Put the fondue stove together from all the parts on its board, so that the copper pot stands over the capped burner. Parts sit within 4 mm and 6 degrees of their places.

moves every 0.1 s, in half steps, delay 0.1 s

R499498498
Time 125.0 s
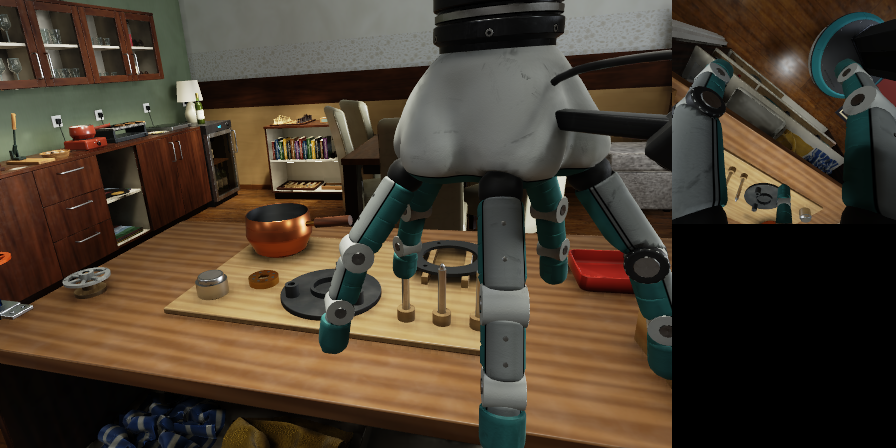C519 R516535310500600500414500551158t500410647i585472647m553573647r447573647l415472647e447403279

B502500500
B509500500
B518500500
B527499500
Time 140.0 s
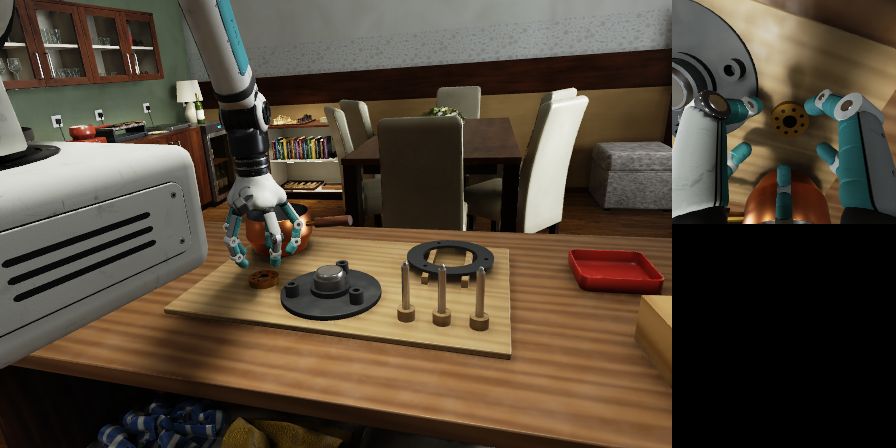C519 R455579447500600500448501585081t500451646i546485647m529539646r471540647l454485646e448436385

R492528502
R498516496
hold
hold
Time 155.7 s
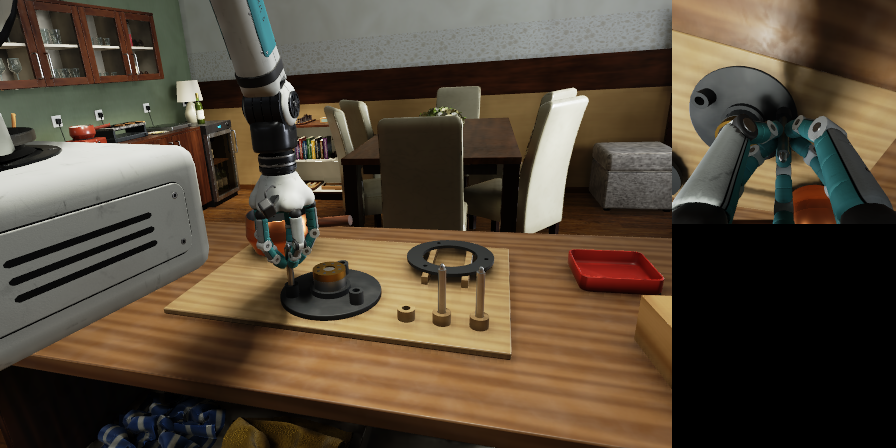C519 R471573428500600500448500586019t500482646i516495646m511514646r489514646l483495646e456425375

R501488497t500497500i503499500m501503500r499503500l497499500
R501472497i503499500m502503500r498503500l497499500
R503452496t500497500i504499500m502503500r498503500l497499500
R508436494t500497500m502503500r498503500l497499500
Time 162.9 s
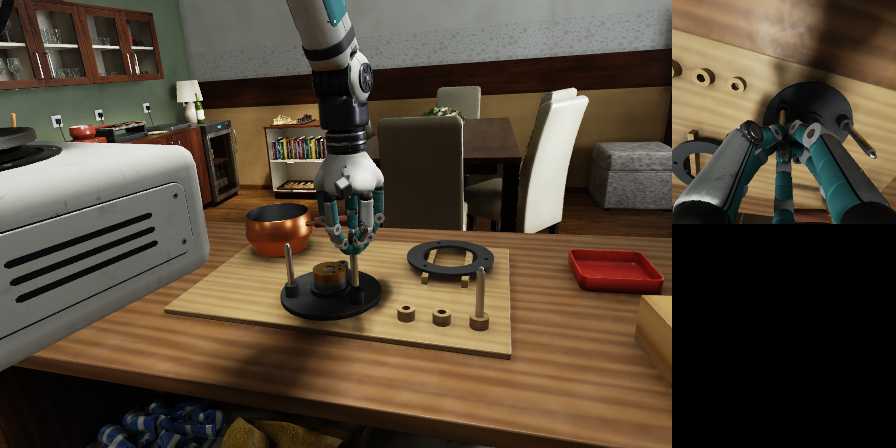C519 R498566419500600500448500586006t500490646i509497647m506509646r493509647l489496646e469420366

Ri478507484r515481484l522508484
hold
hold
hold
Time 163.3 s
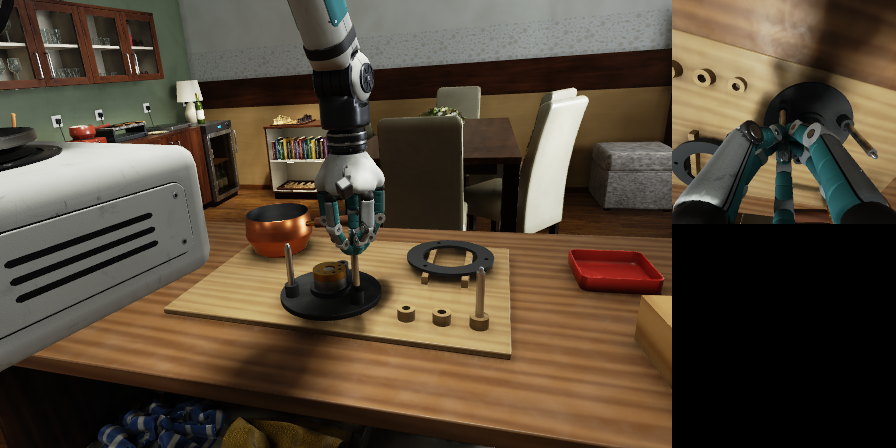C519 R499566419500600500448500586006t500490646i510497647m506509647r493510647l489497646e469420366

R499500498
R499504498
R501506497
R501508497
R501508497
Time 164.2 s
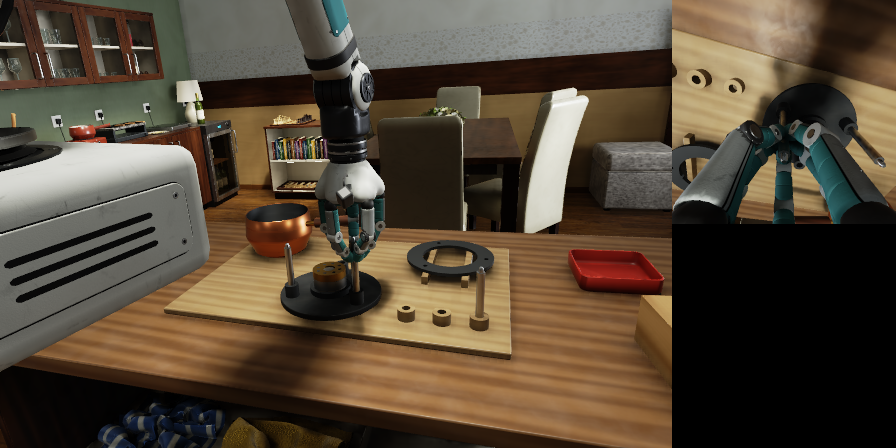C519 R499569419500600500448500586006t500490646i510497647m506509647r493510647l489497646e470423368

R501508497
R501508497
R501508497
R499508498
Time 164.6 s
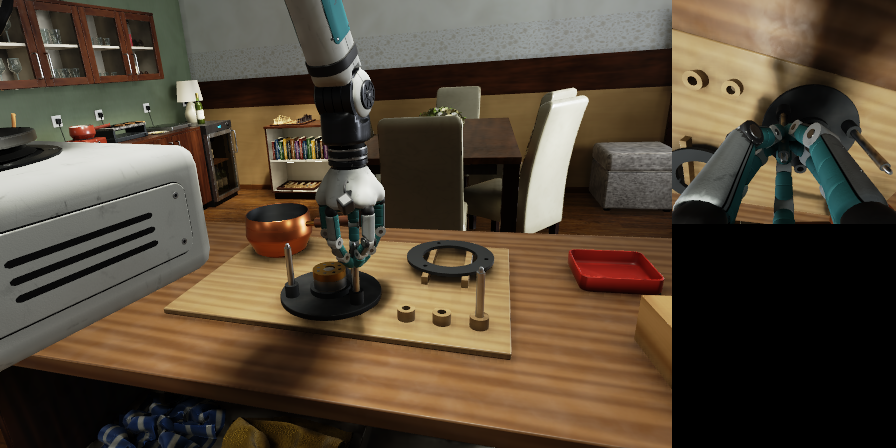C519 R499572419500600500448500586006t500490646i510497647m506509647r493510647l489497646e471424369

R499508498
R501508497
R501504497
R501500497
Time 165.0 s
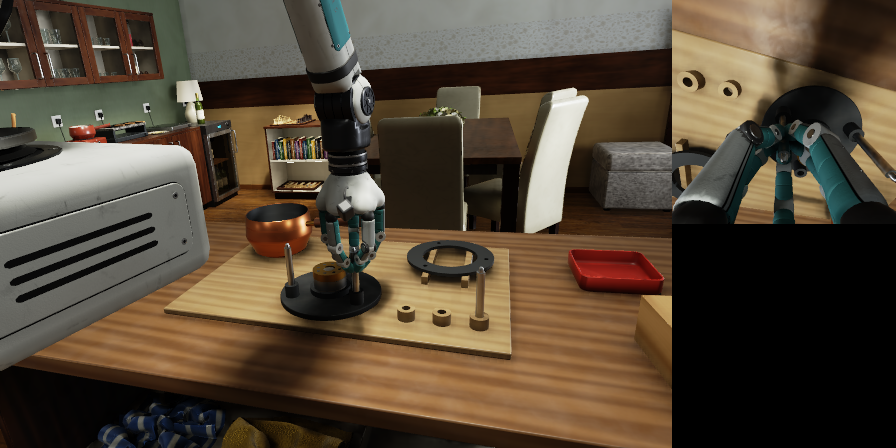C519 R499573419500600500448500586006t500490646i510497647m506509647r493510647l489497646e471425369

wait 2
R501502497t500508496i488503493m492491493r508490493l512504493
Rt500499500i499500500m500499500r500499500l501500500
Ri501500500m500501500r500501500l499500500
Rm500501500r500501500
Rt500500499i500500499m500501499r500500499l500500499
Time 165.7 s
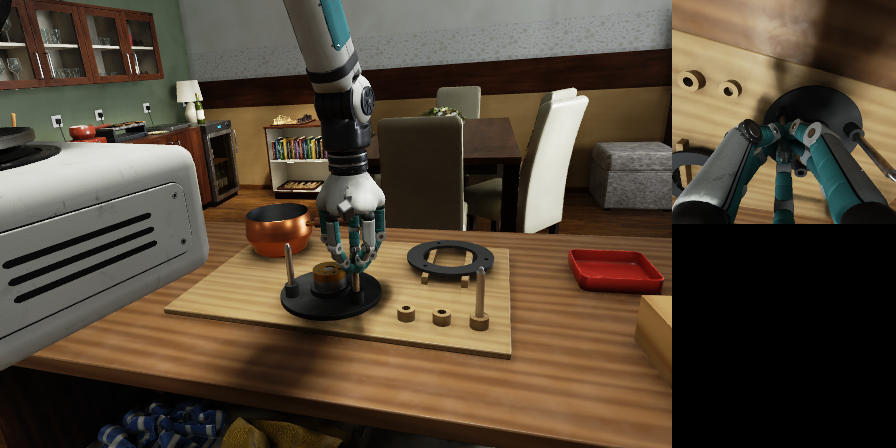C519 R499574419500600500448500586010t500488647i511497648m508511647r492511648l487496647e472426370

Rt500499499i501500499m501501499r500500499l499500499
Rt500495499i505498499m503503499r497503499l496498499
Rt500493500i508497499m504505500r496505499l493497500
Ri506498500m503504501r497504500l495498501
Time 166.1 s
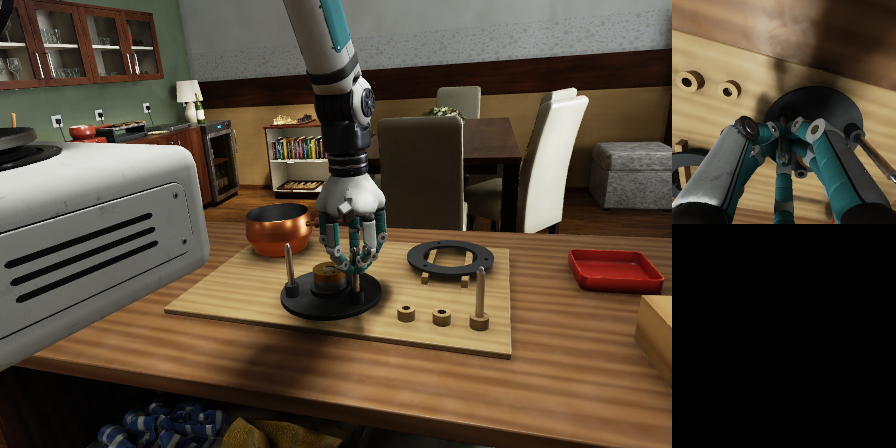C519 R499574419500600500448500586017t500483646i515495646m510513646r490513646l484495646e472426370

Rt500498500i503499500r499502500l498499500
R501488497t500497500i503499500m502502500r499502500l498499500
R501472497i503499500m502503500r498503500l497499500
R503454496t500496500i503499500
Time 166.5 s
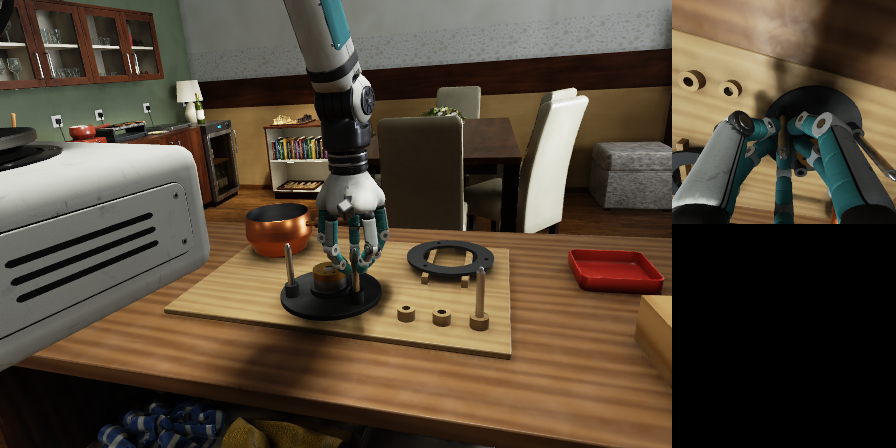C519 R499571419500600500448500586025t500479646i520494646m512517647r488516646l480493646e471424368

R506440495t500497500i503499500m502503500r498503500l497499500
R521440487t500497500i503499500m502503500r498503500l497499500
R539456480
R563476470
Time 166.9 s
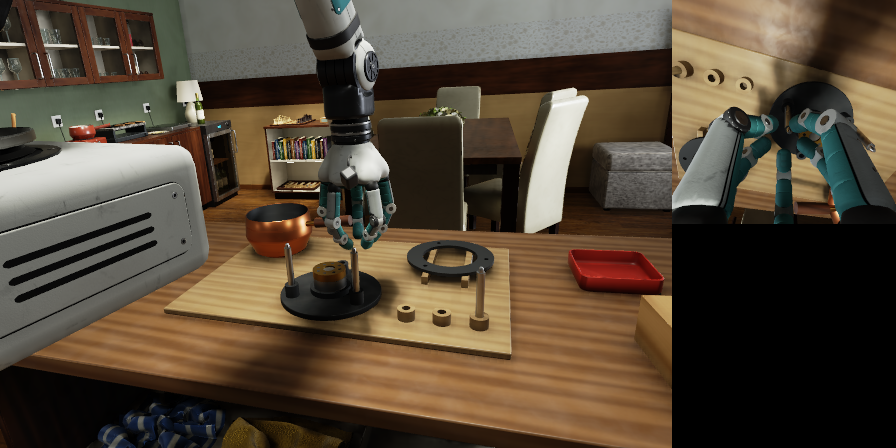C519 R503560417500600500448500586033t500476646i523493646m514520647r486520646l477492646e470418362

R586492461
R598500455
R603502451
R601502451
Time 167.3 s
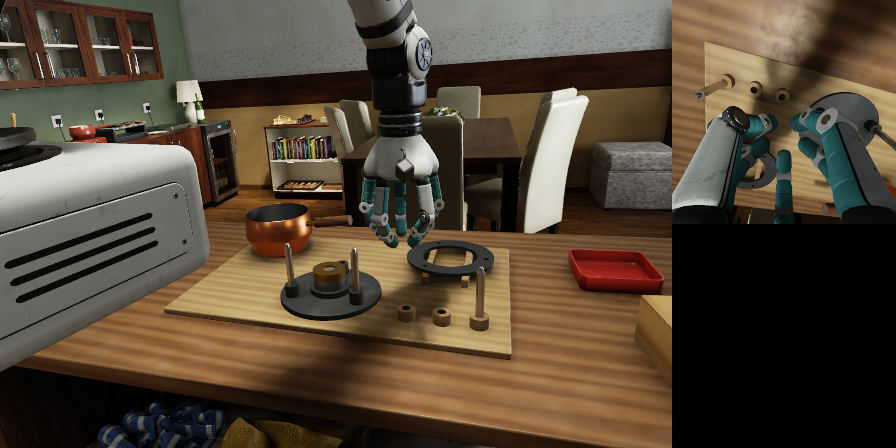C519 R523559408499600500448499586034t500475646i523493646m515520647r485520646l477492646e480419357

R594502455
R580504462
R562508471
R541512479
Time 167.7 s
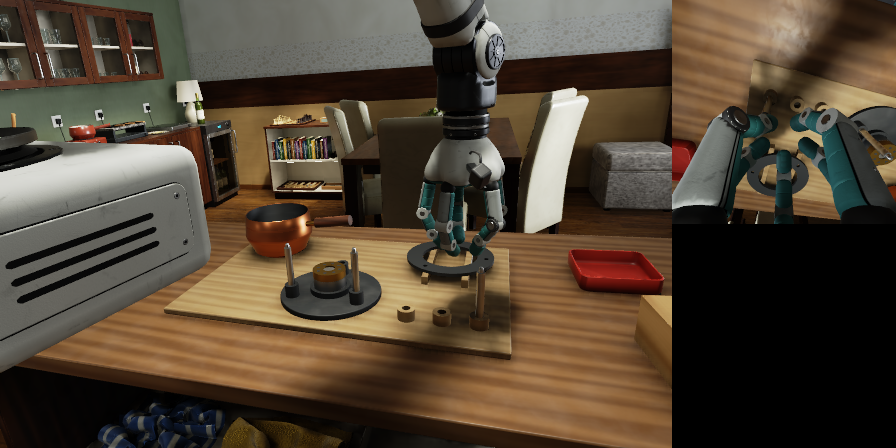C519 R540561400499600500448499586034t500475646i523493646m515520647r485520646l477492646e489423354

R522518487
R510516493
R503508496
hold
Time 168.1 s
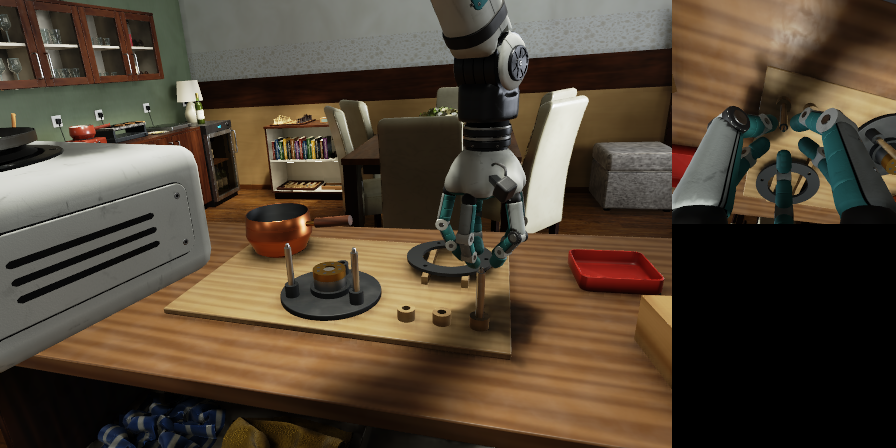C519 R544564398500600500448500586034t500475646i523493646m515520647r485520646l477492646e491426354

R499498498
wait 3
R497498499
hold
hold
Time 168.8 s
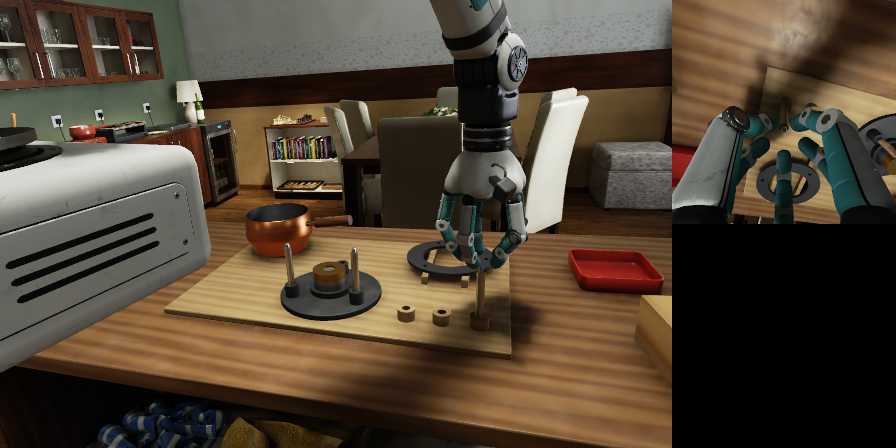C519 R544564399500600500448500586034t500475646i523493646m515520647r485520646l477492646e491426354

hold
R499512498t500503500i498501500m498498500r502498500l502501500
R499526498t500503499i495501498m496495498r503496498l505502498
R497538499t500500501i499500500m499499500r500499500l501500500
R497542499t500501500i499500500m499498499r501499500l501500500
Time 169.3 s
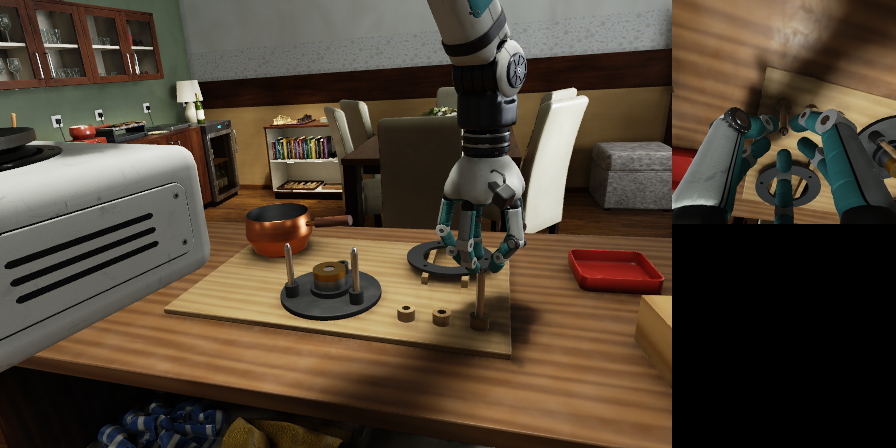C519 R544568399500600500448500586028t500478646i521493645m513518646r487518646l479493646e493429356

R499538498t500506498i492503497m495493496r505493497l508503497
R499526498t500501500i501500501m500500501r500500501l500500501
R499512498t500502501i499500501m499499501r501499501l502501501
R499502498t500502501i499500502m500500502r501499502l501500502
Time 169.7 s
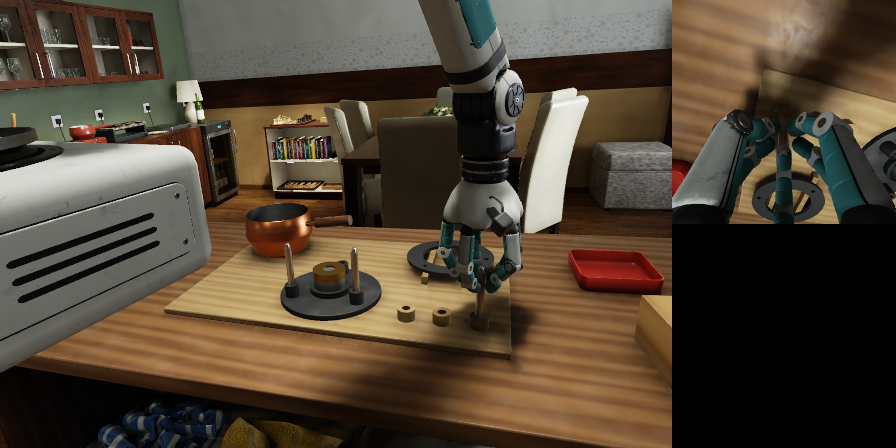C519 R543575399500600500448500586022t500480646i518494645m511515645r489516645l482494645e495433357

Rt500504501m498497501r502497501l504501501
Rt500505500i496501500m498496500r503496500l505502500
Rt500505500i495502500m497496500r503495500l505502500
Rt500506500i495502500m497496500r503495500l506502500
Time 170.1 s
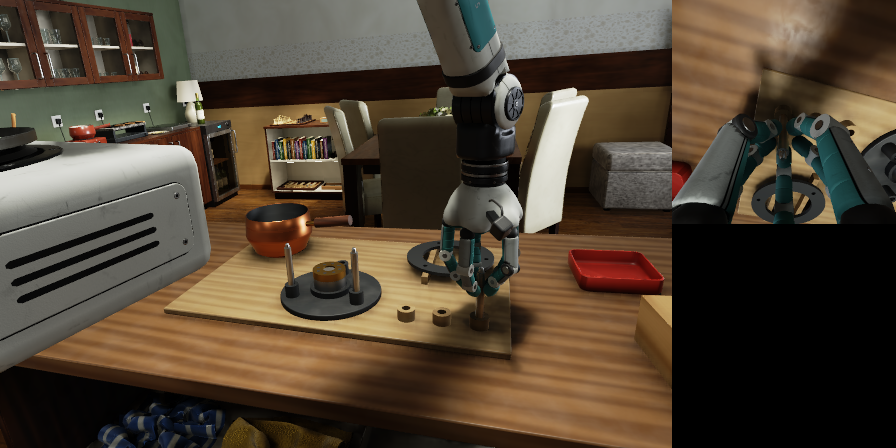C519 R543576399500600500448500586016t500484647i516495647m509513647r491513647l485495647e495433357

Rt500505500i495502500m497496500r503495500l506502500
Rt500505500i495502500m497495500r504495500l506502500
Rt500500499m499499499r501499499l502500499
Rt500507495i491503494m494492493r506491493l511503493
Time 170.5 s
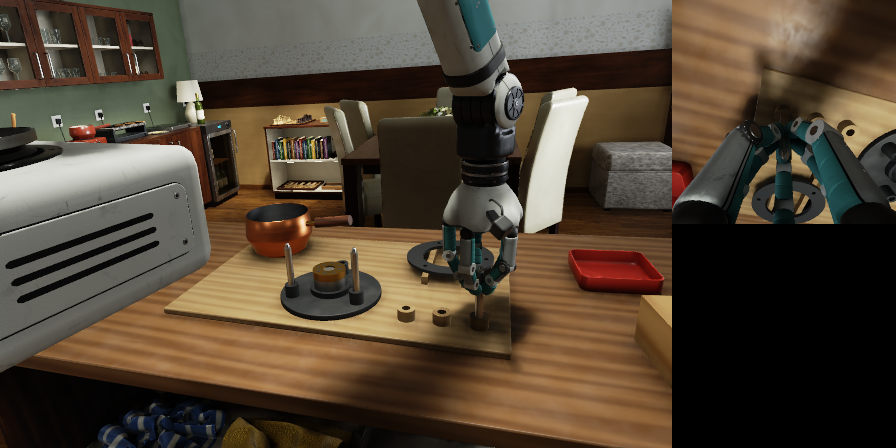C519 R543575399500600500448500586009t500488648i512496648m508510648r493510649l489496649e495433357

Rt500514492i483505488m489485488r511484487l519506487
R499496498t500518489i478507483m485480484r515480483l524508482
R499480498l523508483
R499462498t500516490
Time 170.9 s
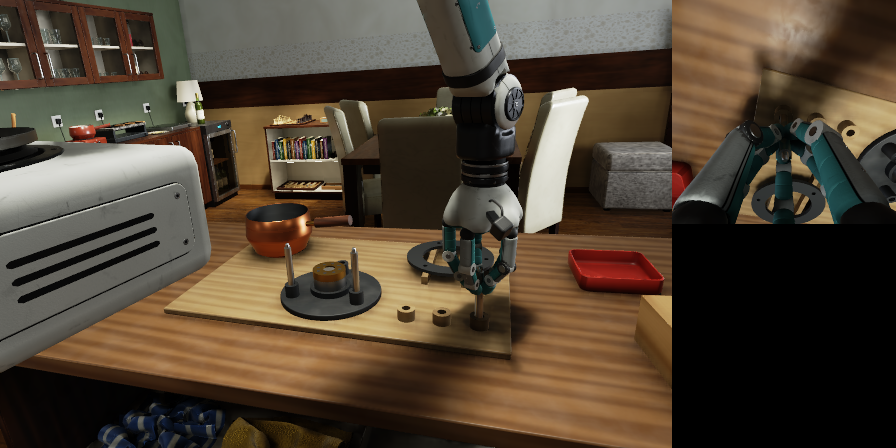C519 R543575399500600500448500586006t500490646i511497646m507510647r493509647l490497647e494432357

R499448498i479507485
R496440500m487481484
R487444509
R473456522
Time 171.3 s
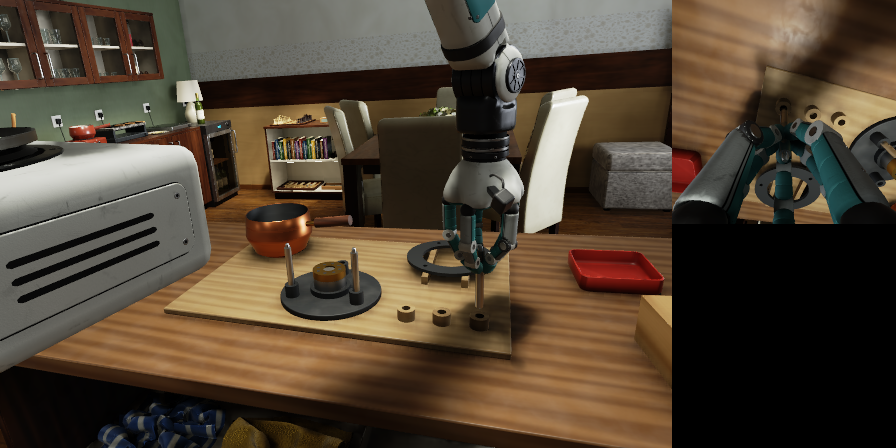C519 R543564399500600500448500586006t500490646i511497646m507510647r493509647l490497647e490425354

R453476544
R435492562
R421500574
R413500580
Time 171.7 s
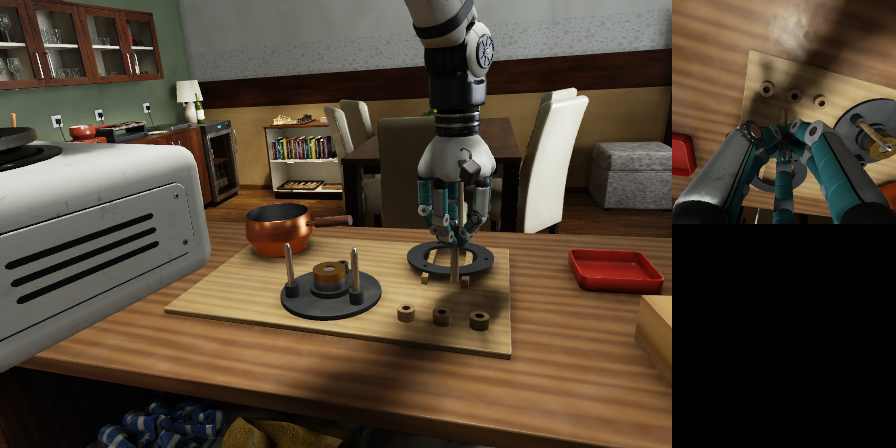C519 R532560410500600500448500586006t500490646i511497646m507510646r493509647l490497647e483423359

R410498583
R412498582
R412500582
R413500582
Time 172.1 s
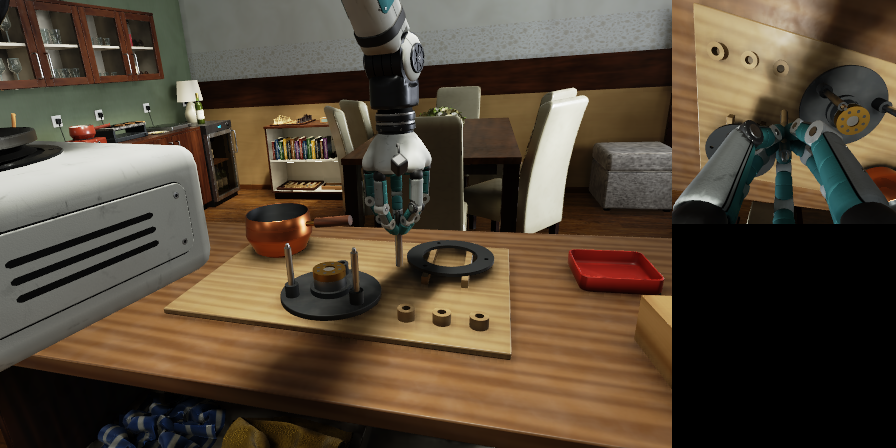C519 R513560428500600500448500586006t500490646i511497646m507510646r493509647l490497647e473426368

R420498576
R430498566
R449504546
R468510530
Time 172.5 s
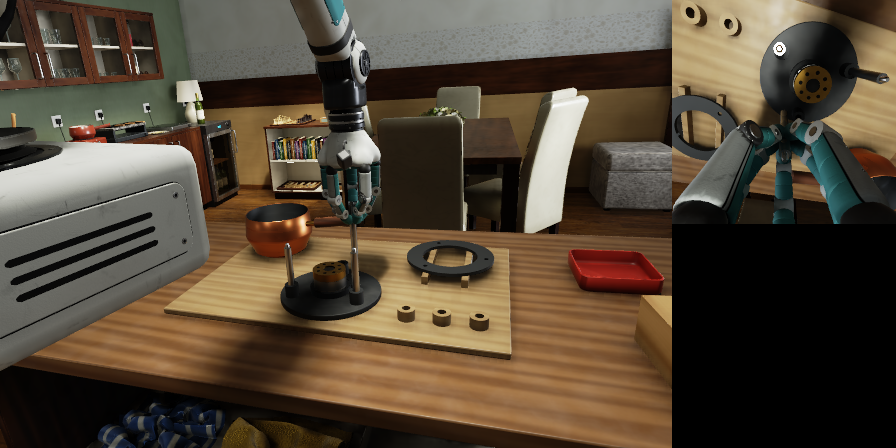C519 R496561444500600500448501586006t500490646i511497646m507510646r493509647l490497647e466429376

R484518513
R494522505
R497516499
hold
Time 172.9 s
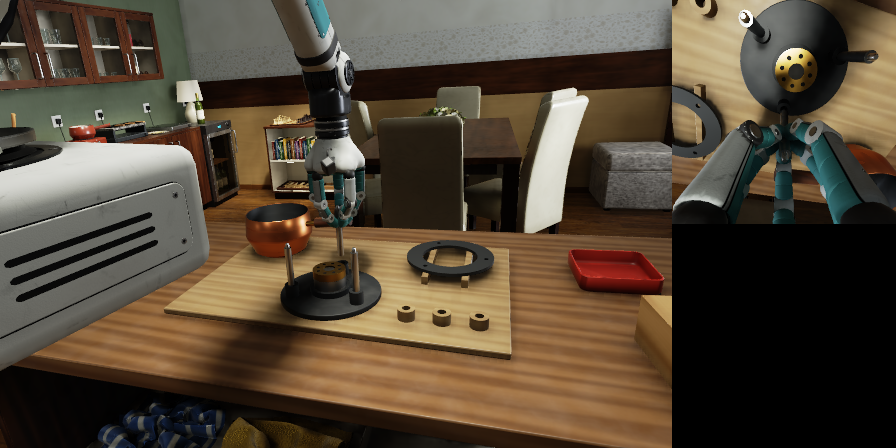C519 R493565448500600500448500586006t500490646i511497646m507510646r493509647l490497647e466433378

hold
hold
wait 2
R503496496
hold
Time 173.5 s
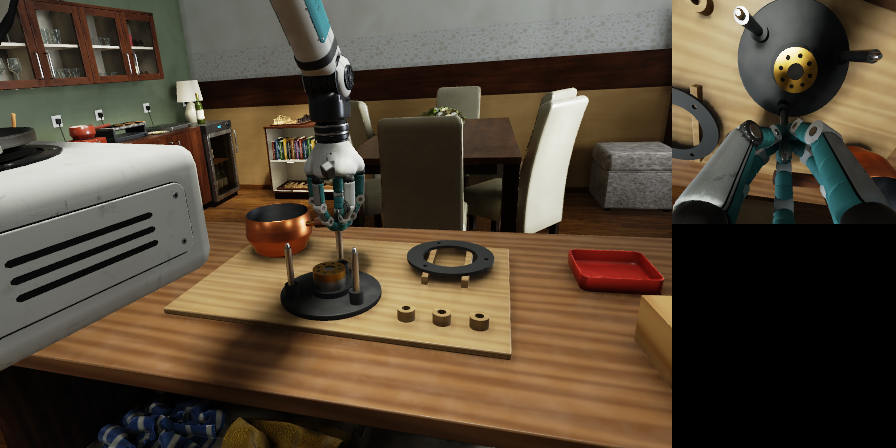C519 R493566448500600500448500586006t500490646i511497646m507510646r493509647l490497647e466433378

hold
Rm487480485l522509484
R501498497
hold
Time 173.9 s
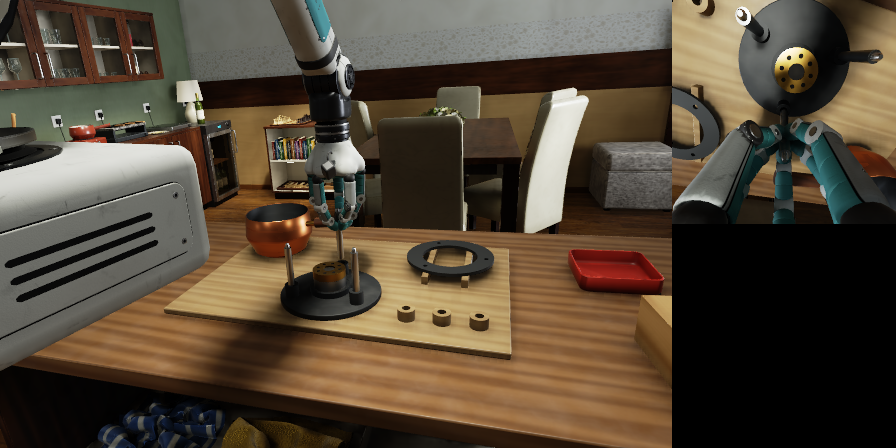C519 R493565448500600500448500586006t500490646i511497646m507510647r493509647l490497647e466433378

R501500497
R504502498
R504504498
R501506497
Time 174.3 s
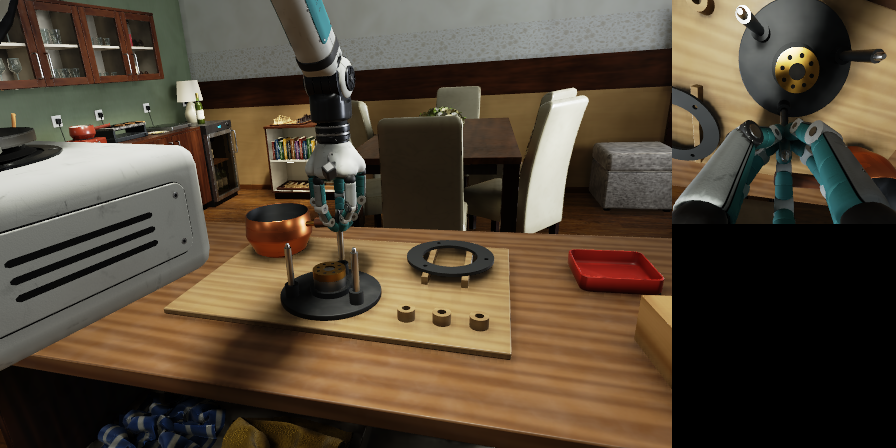C519 R493566448500600500448500586006t500490646i511497646m507510647r493509647l490497647e466433378

R499508498
R501508497
R501508497
R501508497
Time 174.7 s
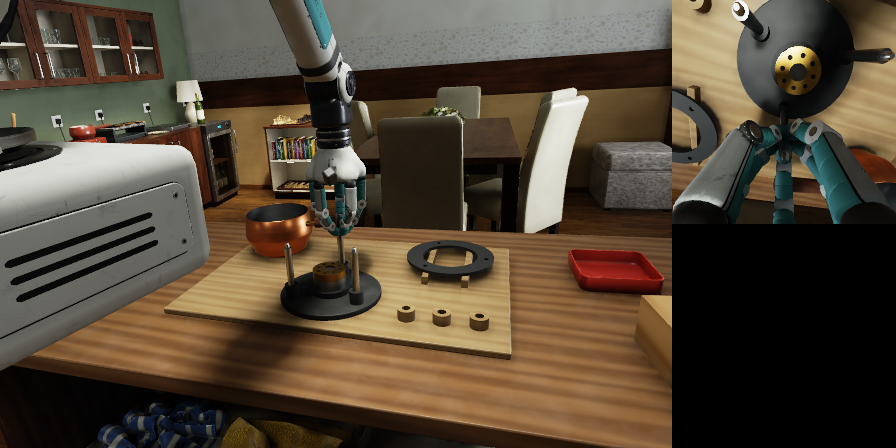C519 R493569448500600500448500586006t500490646i511497646m507509647r493509647l490497647e466435379

R501508497
R501506497
R501506497
R501508497
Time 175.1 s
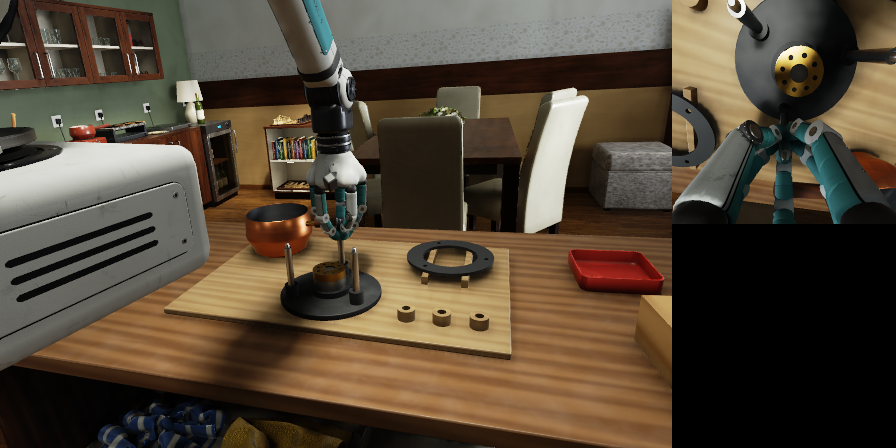C519 R493571448500600500448500586006t500490646i511497646m507509647r493509647l490497647e467436380

R501508497
R500508496
R500508496
R501508497
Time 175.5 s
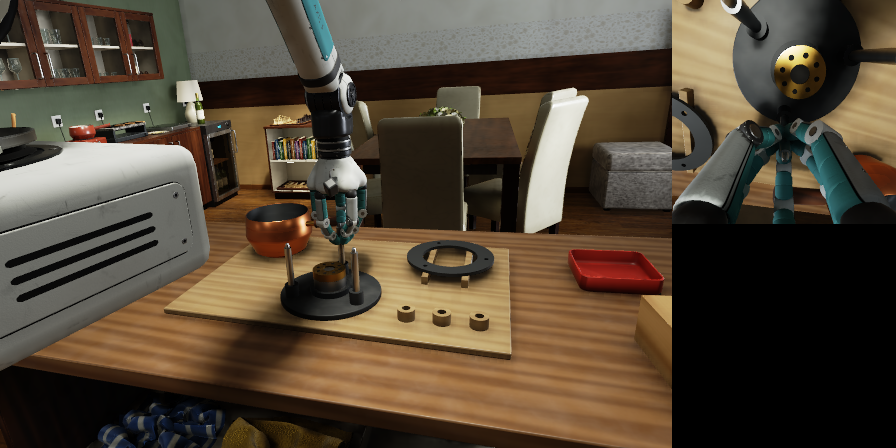C519 R493573448500600500448500586006t500490646i511497646m507509647r493509647l490497647e467437381

hold
hold
R501498497
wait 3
Rt500513492i482506488m488483487r513484487l519507487
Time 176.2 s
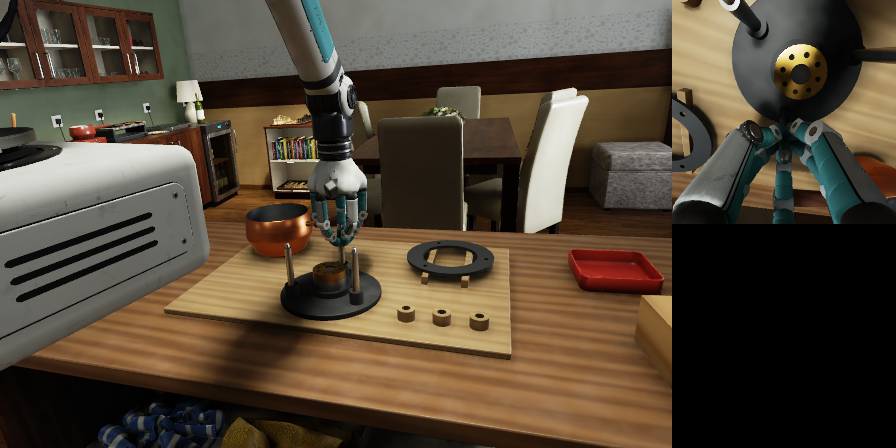C519 R493573448500600500448500586007t500489647i511497646m507510647r493509647l490497647e467438381

Rt500506497i492503495m495492495r506493495l508503495
Rt500499500i501500500m501500500r499500500l499500500
hold
Rm500501500r500501500
Rt500500499i500500499r500501499l500500499
Rt500498499i502499499m501502499r499502499l498500499
Rt500494499i506498499m503504499r496505499l493498499
Rt500493500i506498500m504505499l492497499
Rt500496501i504499501m502503500r498503500l495498500
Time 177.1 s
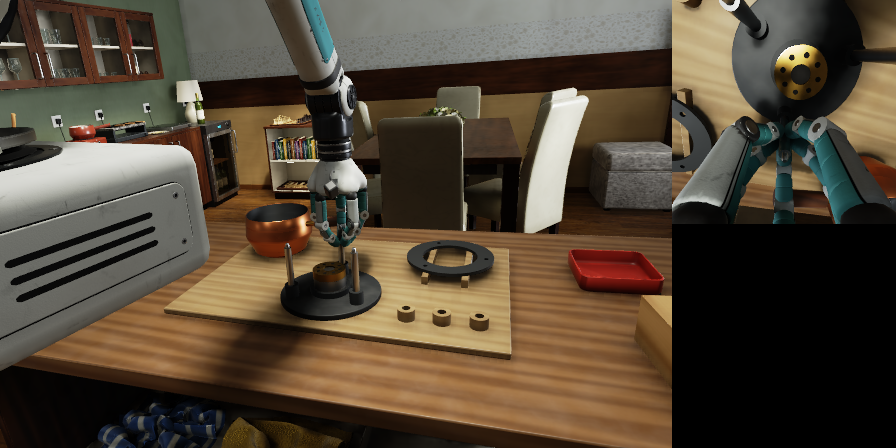C519 R493573448500600500448500586016t500484646i516495646m510513646r490513646l485496646e467438381

Rt500498501
R501484497t500497500i503499500m502503500r498503500l497499500
R501466497t500499500i501499500m501501500r499501500l499500500
R505446497t500496500i504498500m503503500r497504500l497499500
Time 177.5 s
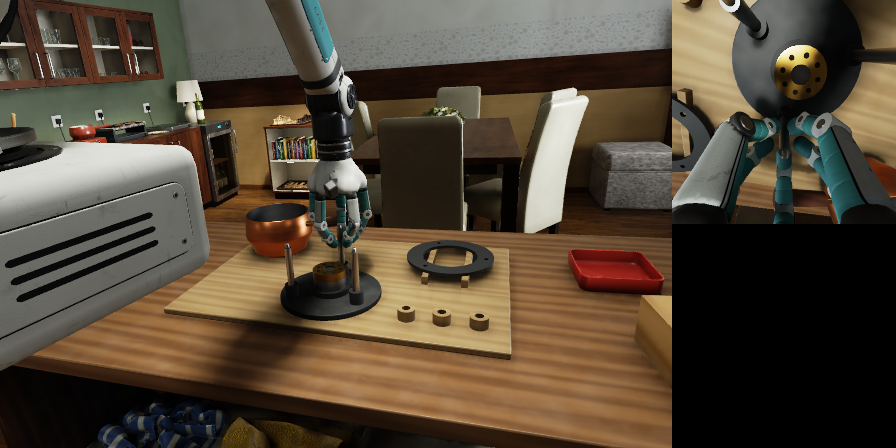C519 R493571448500600500448500586024t500480646i519494646m512517646r488516646l480494646e466436380

R514434497t500498500i501499500m501501500r499501500l499499500
R539444503500504500500t500495500i504499500m503504500r497504500l496498500
R567468504500508500500t500499500i501500500m501501500r499501500l499499500
R596490508500512500500t500496500i504499500m502504500r497503500l496499500
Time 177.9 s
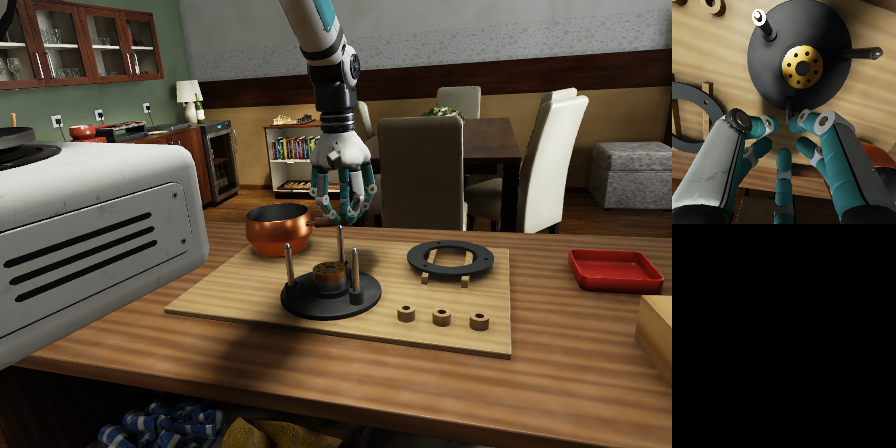C519 R499560448500600500450500587032t500476647i522493646m514519646r486519646l478493646e469432376

R613498510500518500500t500499500i502499500m501501500r499501500l498500500
R623502512500520500500t500495500i505498500m503504500r497504500l495499500
R624502511500520500500t500499500i502499500m501501500r499501500l498499500
R615504510500518500500t500496500i504499500m502504500r498504500l496498500
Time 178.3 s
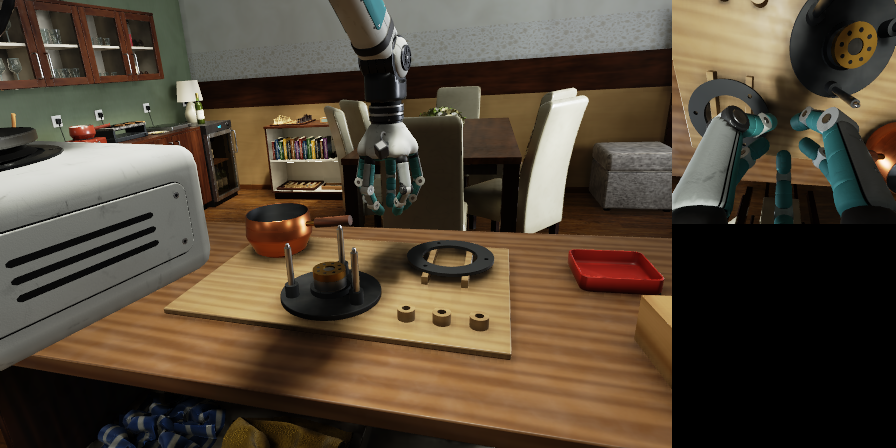C519 R524560451500600500461500592038t500472647i526491646m516522646r484522646l474492646e481444377

R603506509502516499500t500499500i502500500m501501500r499502500l498499500
R577520506501510497500t500495500i504499500m503504500r497504500l496499500
R551536503501506497500t500493500i507498500m504506500r496506500l493498500
R525558501t500490500i509497500m506508500r494508500l491497500
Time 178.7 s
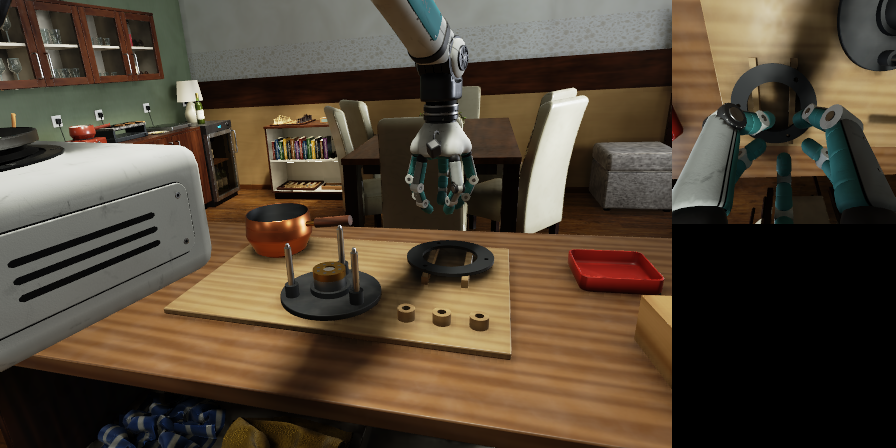C519 R543563453500600500471500596046t500469647i529491646m518525646r482525646l471490646e489459378

R508572498t500492500i508497500m505507500l492497500
R499564498
R499544498
R499522498
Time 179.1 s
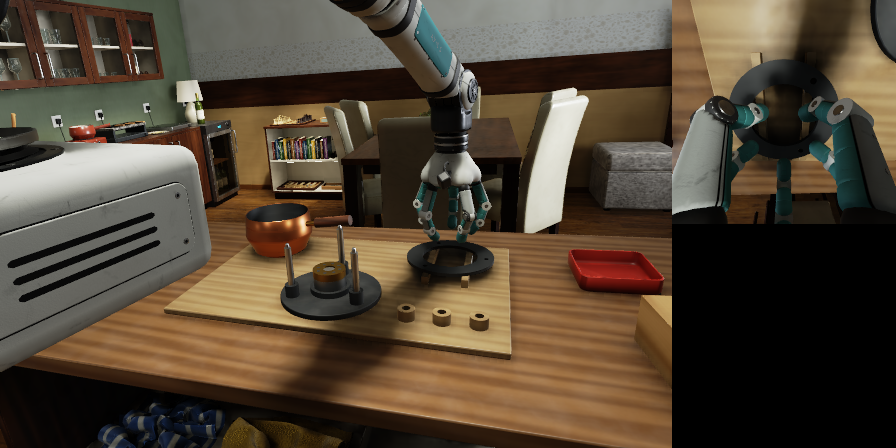C519 R545577453500600500472500596064t500460647i538488646m523532646r477532646l462487646e491470380

hold
hold
hold
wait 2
R498498496
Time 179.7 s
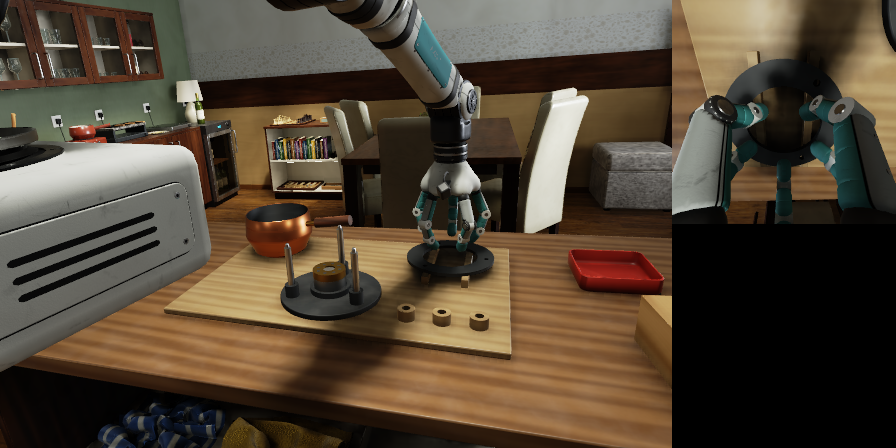C519 R545579454500600500471500596065t500459647i538487646m524533646r477532646l462487646e491470380

hold
hold
R499498498
Rt500492502i508498502m505507502r495507502l492498502
Rt500468502i531490503m519526503r481527503l469490503
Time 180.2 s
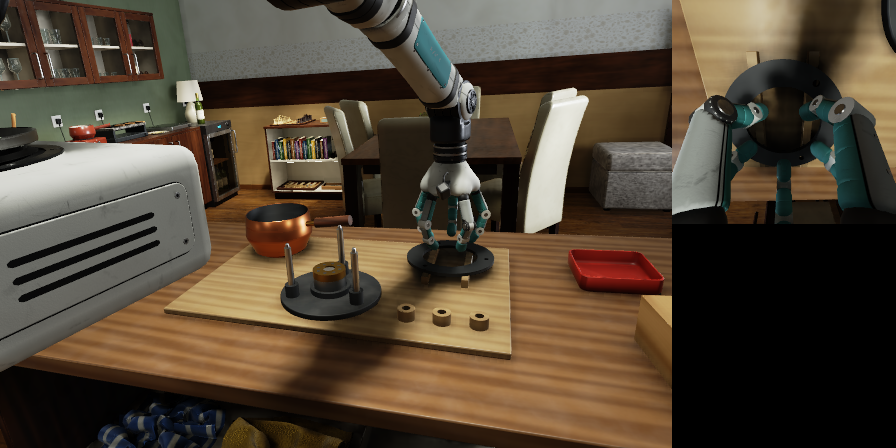C519 R545579454500600500471500596068t500458647i540487647m525534647r476534647l460487647e491470380

Rt500443493i552483495m532543495r468544495l449484495
Rt500442484i561480482m538552482r462552482l439480482
Rt500457480i546485479m529539479r471539479l454485479
Rt500478485m516522484r484522484
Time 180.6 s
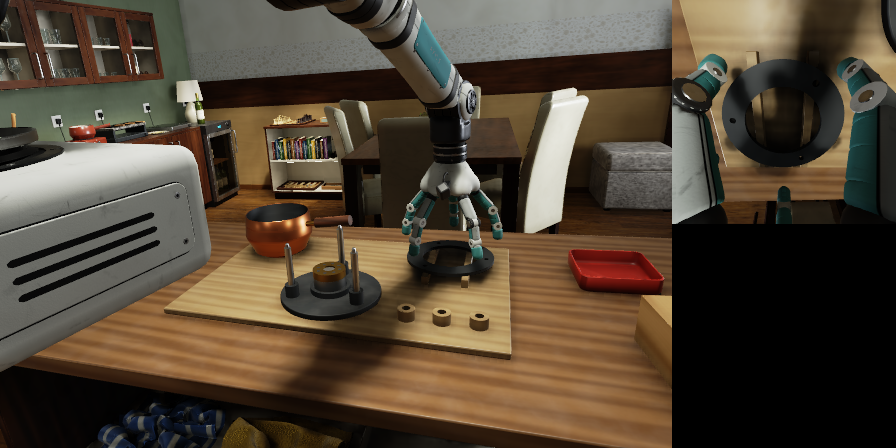C519 R545579454500600500471500596158t500393635i603467636m564588636r436587636l398467636e491470380

Rt500490492l490497492
Rt500494495
Rt500494494
hold
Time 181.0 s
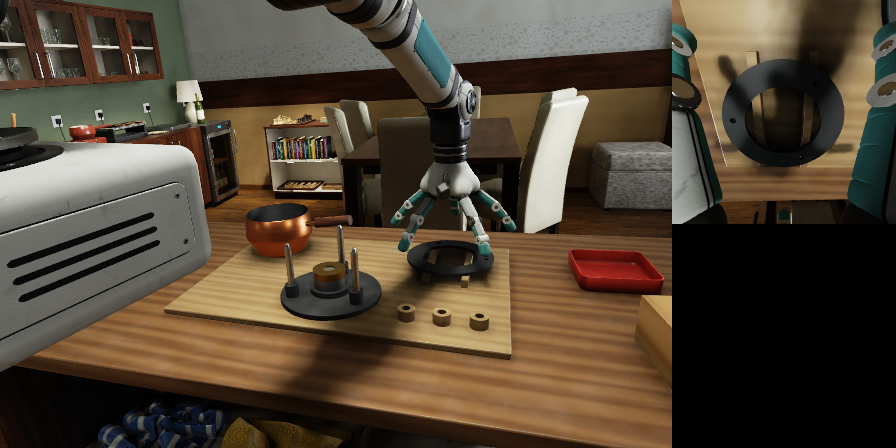C519 R545579454500600500471500596158t500384629i612464629m570595629r431595629l390464630e491470380

Rr500499500l501500500
R499506498t500504503i496501503m497497503r503496503l503501502
R499518498t500503502r502497503l504501503
R498528496t500508505i488504509m492489509r507491508l512504508
R501532497t500501501i498501501m499499501r502498502l503501502
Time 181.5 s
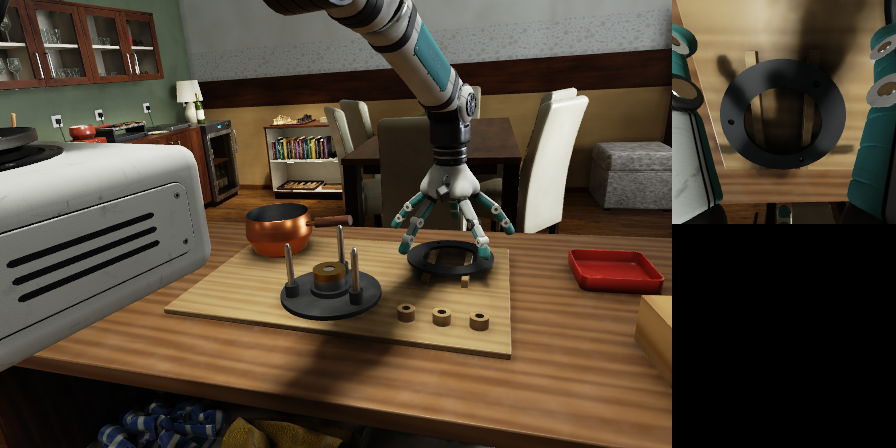C519 R545582454500600500471500596158t500386630i609464632m567593631r433592632l394465633e491473380

R501530497t500503502i497501501m499498501r503496502l503501501
R500526496t500504503i497501501m499498500l502501501
R500516496t500508507i492503505m496494504r503496503l507502505
R501506497t500509508i490503507m494492506r504494505l509503507
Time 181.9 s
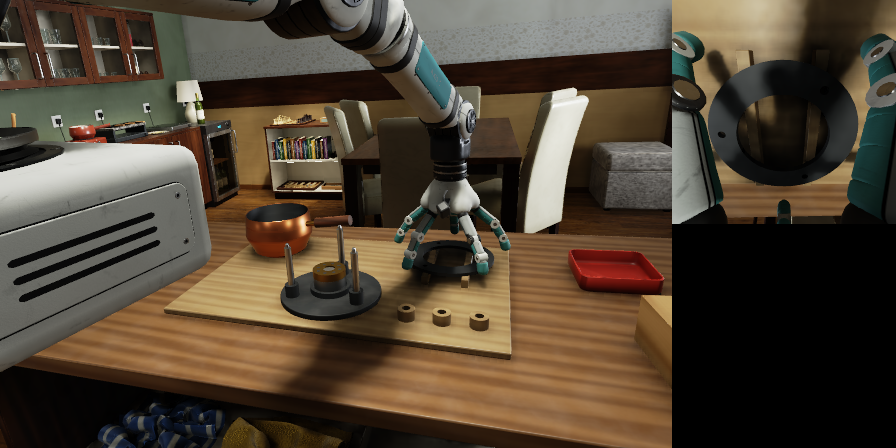C519 R545588453500600500471500596158t500391633i603467635m564588635r437586636l400467637e491478380

R499500498t500510508i489503508m494491508r506492507l511503508
Rt500511507i489503507m493491508r506491507l511504507
Rt500511506i489504506m493491507r507491507l511504504
Rt500510504i489504504m493491505r507491505l511504502
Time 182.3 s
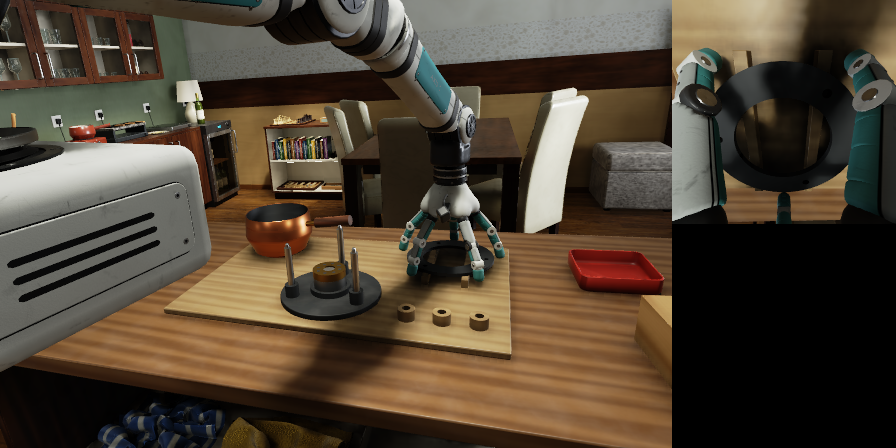C519 R545589453500600500471500596158t500404643i590470644m557578643r443578643l412471645e491479380

Rt500508502i490504502m493491502r507491502
Rt500506501i496501501m494491501r506491501l500500501
Rt500501500i492502503m496494503r504494503l510503503
Rt500509503i474508506m486480507r515480507l529509506
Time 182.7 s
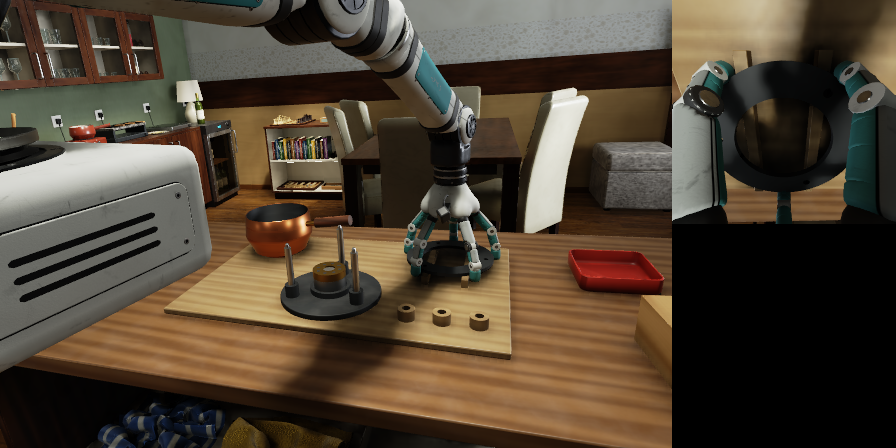C519 R545589454500600500471500596158t500412646i584472645m551571645r448571645l415472645e491479380

Rt500522505i457515505m475466506r526465506l546515503
Rt500528505i450517502m470460503r530459503l552517501
R498486496
R498470496
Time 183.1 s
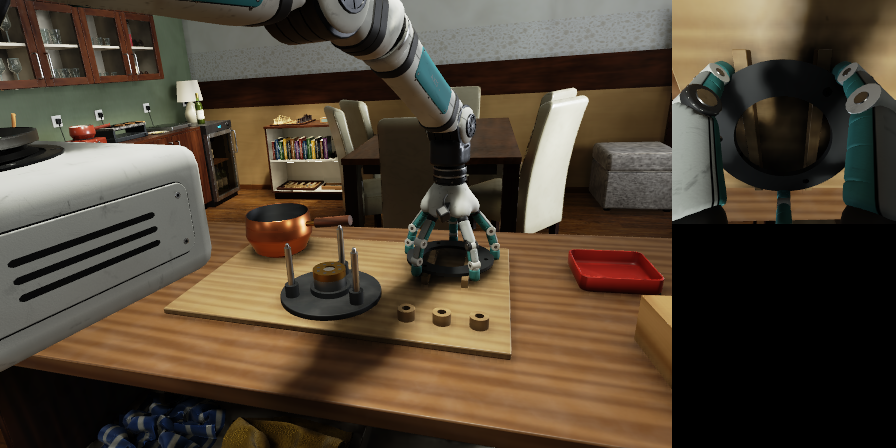C519 R545589454500600500471500596156t500413646i582473646m551569647r449569647l418473646e491478380

R491446496
R482426491
R469408487
R460398482
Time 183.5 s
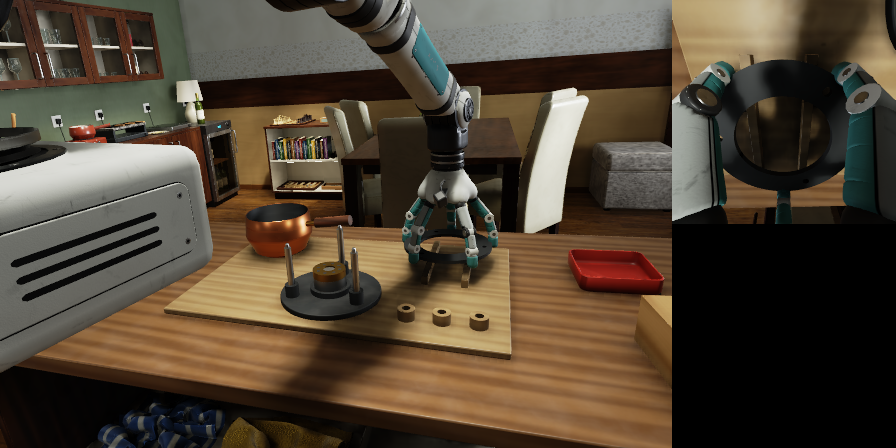C519 R543578452501600500471500596156t500412646i582473646m551569647r449569647l418473646e489462379

R444408477500504500500
R428432469498508501500
R410460463499516503500
R399482459499526503500
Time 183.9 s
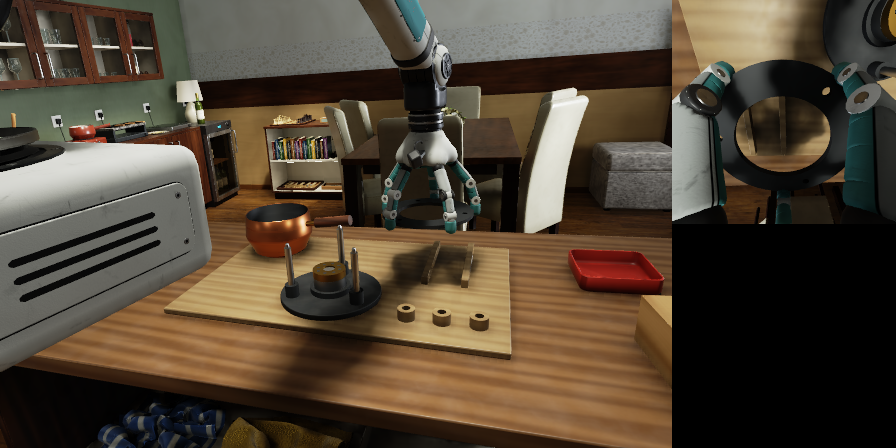C519 R529562447501600500476500597156t500412646i582473646m551569647r449569647l418473646e481440375

R393494455498530501500
R391498456500532500500
R393498457500532500500
R401498458499528503500
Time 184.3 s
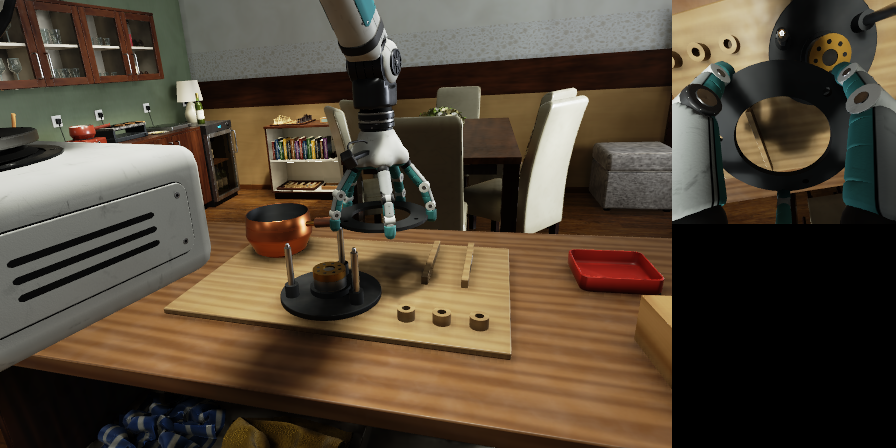C519 R506561439501600501499499600156t500413646i582473646m551569647r449569647l418473646e470427372

R417498463499520503500t500528505i450516502m471462503r528460503l551516501
R436500472500514500500
R460504482500508500500
R479510488499504503500
